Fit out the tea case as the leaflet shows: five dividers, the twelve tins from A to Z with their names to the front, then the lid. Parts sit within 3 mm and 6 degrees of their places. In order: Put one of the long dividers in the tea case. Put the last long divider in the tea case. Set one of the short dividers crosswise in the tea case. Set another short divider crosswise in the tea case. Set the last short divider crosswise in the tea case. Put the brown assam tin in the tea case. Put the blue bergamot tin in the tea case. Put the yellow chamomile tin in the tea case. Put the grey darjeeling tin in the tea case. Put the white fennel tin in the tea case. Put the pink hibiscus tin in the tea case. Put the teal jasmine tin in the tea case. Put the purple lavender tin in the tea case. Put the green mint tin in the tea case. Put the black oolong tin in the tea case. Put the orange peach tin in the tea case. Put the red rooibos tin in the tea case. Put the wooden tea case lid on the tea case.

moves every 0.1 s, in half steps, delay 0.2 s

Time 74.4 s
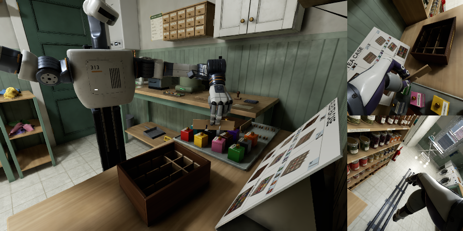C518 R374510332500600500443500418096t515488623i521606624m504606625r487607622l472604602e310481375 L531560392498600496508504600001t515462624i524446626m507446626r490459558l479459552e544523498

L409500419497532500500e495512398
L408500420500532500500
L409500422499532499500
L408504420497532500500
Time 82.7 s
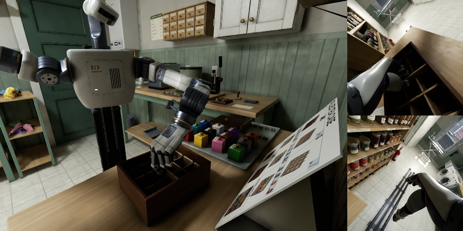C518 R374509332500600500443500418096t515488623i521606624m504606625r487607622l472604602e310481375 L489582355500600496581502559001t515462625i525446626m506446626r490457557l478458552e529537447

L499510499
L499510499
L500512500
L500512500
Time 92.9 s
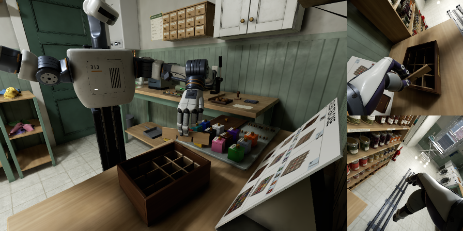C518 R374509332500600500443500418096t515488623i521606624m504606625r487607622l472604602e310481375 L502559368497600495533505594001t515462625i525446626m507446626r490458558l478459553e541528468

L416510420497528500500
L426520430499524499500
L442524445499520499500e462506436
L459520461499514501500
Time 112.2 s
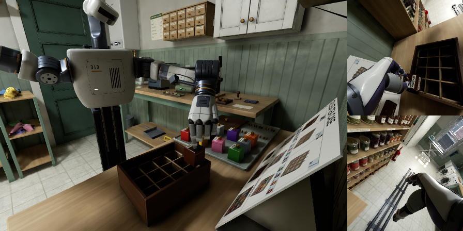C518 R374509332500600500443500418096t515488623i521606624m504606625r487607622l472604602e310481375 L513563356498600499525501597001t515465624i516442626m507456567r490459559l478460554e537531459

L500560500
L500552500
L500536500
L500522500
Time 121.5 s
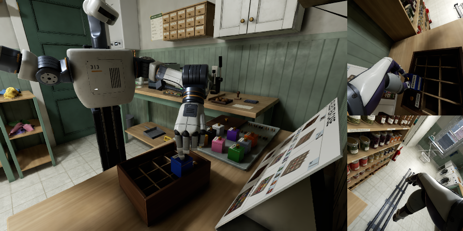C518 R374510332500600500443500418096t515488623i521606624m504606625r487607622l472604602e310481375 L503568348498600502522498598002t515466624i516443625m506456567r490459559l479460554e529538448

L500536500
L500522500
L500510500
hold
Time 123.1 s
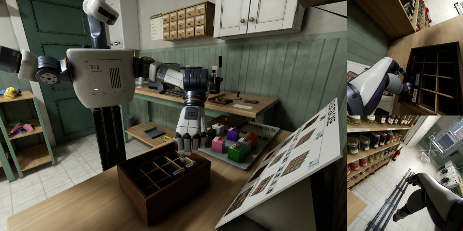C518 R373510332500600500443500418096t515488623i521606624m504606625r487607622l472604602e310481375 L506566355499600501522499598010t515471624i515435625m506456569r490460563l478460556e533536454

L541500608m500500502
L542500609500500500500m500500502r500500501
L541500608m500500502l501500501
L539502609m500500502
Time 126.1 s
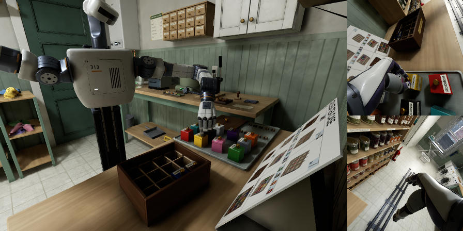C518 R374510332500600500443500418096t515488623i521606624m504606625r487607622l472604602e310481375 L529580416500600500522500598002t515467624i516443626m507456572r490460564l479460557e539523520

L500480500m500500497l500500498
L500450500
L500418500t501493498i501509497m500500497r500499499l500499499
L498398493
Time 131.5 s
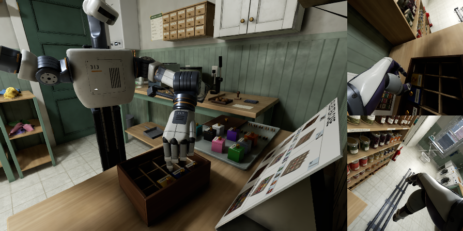C518 R373510332500600500443500418096t515488623i521606624m504606625r487607622l472604602e310481375 L499566345497600497523504597011t515471625i515434626m507457570r490459563l479460558e528538446

L589500571m499500502r500501501e540496580
L594500573503496500500r500501501l500501501
L592500571503496500500m500500502r500501501
L594500573503494500500i500501500
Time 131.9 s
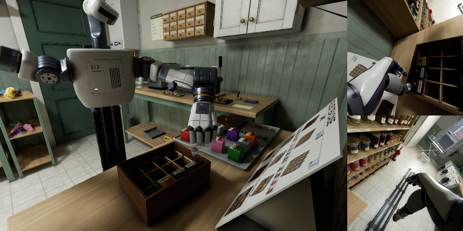C518 R374510332500600500443500418096t515488623i521606624m504606625r487607622l472604602e310481375 L517566359498600497520503598011t515471625i515434625m506456573r490459565l479461559e536537462

L594502576m500500501r500500501
L592500574501496499500
L594500573501494499500
L592500571501494499500
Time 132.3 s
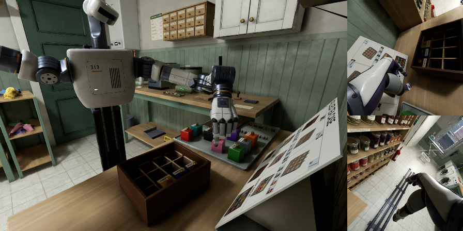C518 R374510332500600500443500418096t515488623i521606624m504606625r487607622l472604602e310481375 L536566374499600498517502599011t515471625i515435625m506457574r490460566l478461560e541536478

L594502573e510478562
L592506571501496499500
L592512571501494499500
L584528566
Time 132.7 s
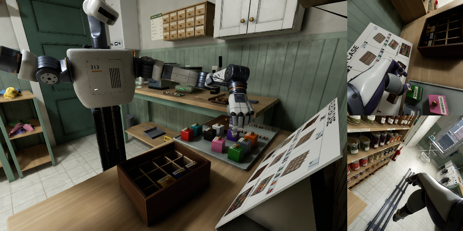C518 R374509332500600500443500418096t515488623i521606624m504606625r487607622l472604602e310481375 L555566388499600499513501599011t515471625i515435625m506457574r490460566l478461560e543532490

L572538558501496499500
L552538541
L533526526
L514514511
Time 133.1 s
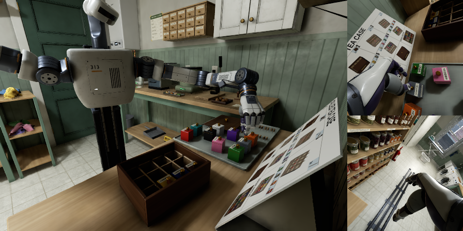C518 R374509332500600500443500418096t515488623i521606624m504606625r487607622l472604602e310481375 L569573400500600500510500599011t515471625i515435625m506457574r490460566l478461560e542532498

hold
hold
hold
hold
L500504500
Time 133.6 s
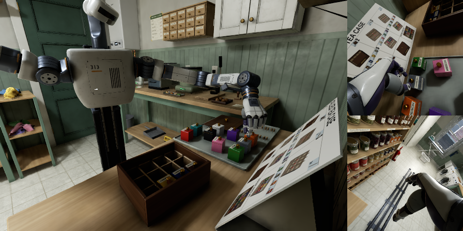C518 R374510332500600500443500418096t515488623i521606624m504606625r487607622l472604602e310481375 L571574401500600500510500599011t515471625i515435625m506457574r490460566l478461560e542533499

L499512499
L499522499
L499528499501498501500t500494500i500505500
L500526500
L500520500500500500500t500494500i500505500
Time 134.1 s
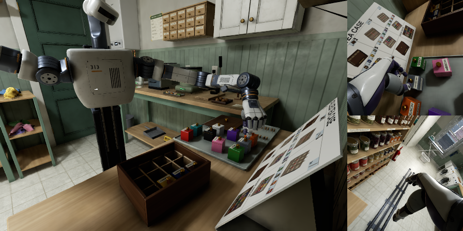C518 R374510332500600500443500418096t515488623i521606624m504606625r487607622l472604602e310481375 L571577401500600500510500599010t515471625i515435625m506457574r490460566l478461560e542534498

Lt500494500i500505500
Lt500496500i500505500
Lt500497499i500502499
Lt501493497i501506497m500500498r500500498l501499498
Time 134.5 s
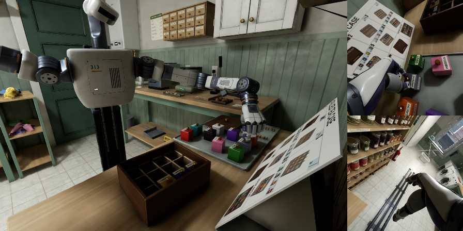C518 R374509332500600500443500418096t515488623i521606624m504606625r487607622l472604602e310481375 L571580401500600500510500600002t515465625i515440626m506457574r490460566l478461560e542535498

Lm500500497r500500497
Lt501492498i501507498l501500497
Lm500500497r500500497l500500497
L500492500
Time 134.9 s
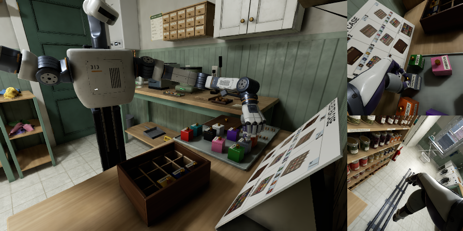C518 R374510332500600500443500418096t515488623i521606624m504606625r487607622l472604602e310481375 L571581401500600500510500600001t515464624i516441625m506456572r490460564l479461558e542535498

L500476500m500500497r500500497l500500498
L500448500
L500416500m500500497r500499498l500499498
L493396496
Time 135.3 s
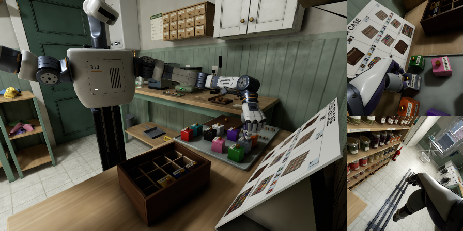C518 R374510332500600500443500418096t515488623i521606624m504606625r487607622l472604602e310481375 L571576401500600500510500600001t515464625i516441625m506456569r490460560l479461555e542533498

L481394485
L462416470501502501500e506474473
L442444453501504501500
L425472440500504500500
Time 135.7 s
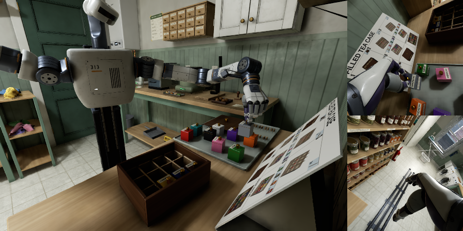C518 R374509332500600500443500418096t515488623i521606624m504606625r487607622l472604602e310481375 L568556398500600500510500599001t515464625i516441625m506456567r490459559l479460553e544528495

L411492431500504500500
L406498427500504500500
L403500425500506500500
L403500425
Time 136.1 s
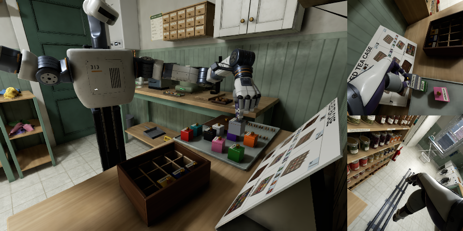C518 R374509332500600500443500418096t515488623i521606624m504606625r487607622l472604602e310481375 L551553385500600500513500599001t515464625i516441625m506456567r490459559l479460553e543529485

L403500425499506501500
L405500426e486500428
L403500425500506500500e480500423
L403498425e474502417
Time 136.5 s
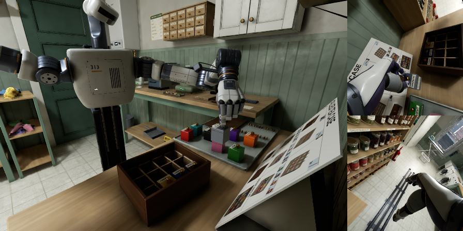C518 R374510332500600500443500418096t515488623i521606624m504606625r487607622l472604602e310481375 L532553370499600500517500599001t515464625i516441625m506456567r490459559l479460553e541531471

L403500425500504500500e468502414
L405500426500504500500e465498417
L405498426497506500500
L405500426497506500500
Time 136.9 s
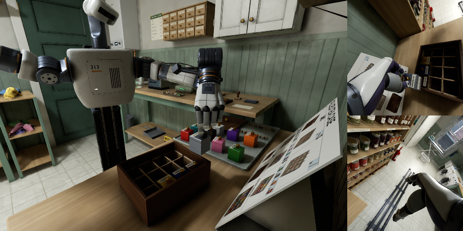C518 R374510332500600500443500418096t515488623i521606624m504606625r487607622l472604602e310481375 L512553355500600501520499598001t515464625i516441625m506456567r490459559l479460553e535530454

L405504426500506500500
L411512429500504500500
L419520437
L434524451499502499500
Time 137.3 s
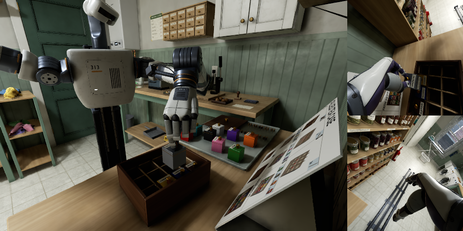C518 R374510332500600500443500418096t515488623i521606624m504606625r487607622l472604602e310481375 L493554340500600500523500597001t515464625i516441625m506456567r490459559l479460553e524530438

L457518467499502499500
L478510482
L493506493
hold
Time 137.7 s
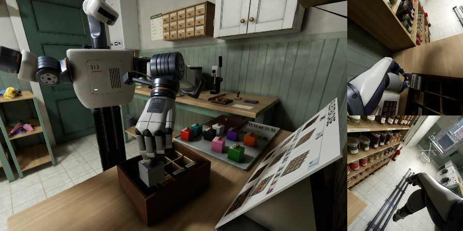C518 R373510332500600500443500418096t515488623i521606624m504606625r487607622l472604602e310481375 L483558332500600500525500597001t515464625i516441625m506456567r490459559l479460553e517531430

hold
hold
hold
hold
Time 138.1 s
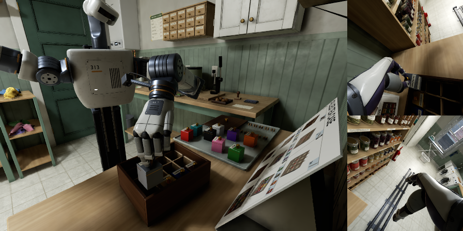C518 R374510332500600500443500418096t515488623i521606624m504606625r487607622l472604602e310481375 L483558332500600500525500597001t515464625i516441625m506456567r490459559l479460553e517531430

hold
L499506501
L500514503500500503500
L500530503e504510507
L501542501
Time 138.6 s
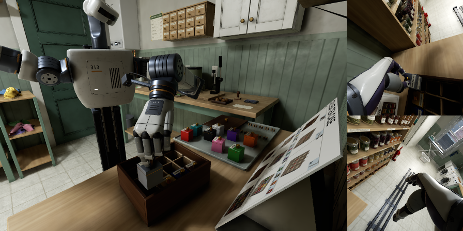C518 R374510332500600500443500418096t515488623i521606624m504606625r487607622l472604602e310481375 L483559332500600500525500597001t515464625i516441625m506456567r490459559l479460553e517532430

L500554503
L500562503
L500558500
L500552500
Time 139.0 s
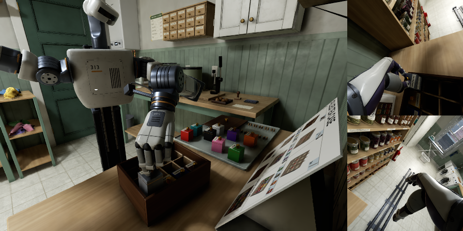C518 R374510332500600500443500418096t515488623i521606624m504606625r487607622l472604602e310481375 L483568333499600500525500597001t515464625i516441625m506456567r490459559l479460553e517537432

L500536500
L500524500
hold
hold
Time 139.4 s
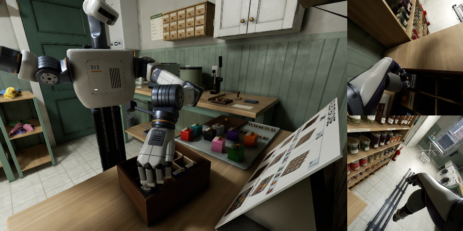C518 R374510332500600500443500418096t515488623i521606624m504606625r487607622l472604602e310481375 L483577333499600500525500597001t515464625i516441625m506456567r490459559l479460553e516541433

L500500500
hold
hold
Lt500496499i500503499
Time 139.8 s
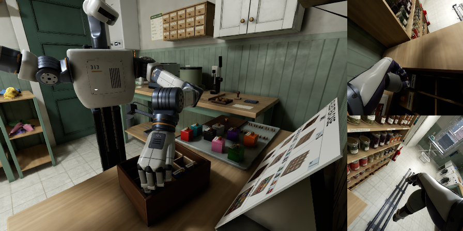C518 R374510332500600500443500418096t515488623i521606624m504606625r487607622l472604602e310481375 L483578333499600500525500597001t515464625i516441625m506456567r490459559l479460553e516541433

Lt501500500i500501500
Lt500502500i500498500
Lt500504500i500496500
hold
Lt500503500
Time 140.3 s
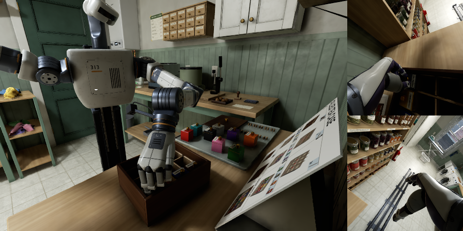C518 R374510332500600500443500418096t515488623i521606624m504606625r487607622l472604602e310481375 L483578333499600500525500597003t515466625i516439626m506456567r490459559l479460553e516541433

Li499500500m500501503r500500502l500501502
Lm500502504r500500503l501502503
L500488500i500501500r500500504
L500464500m500500502l501501502
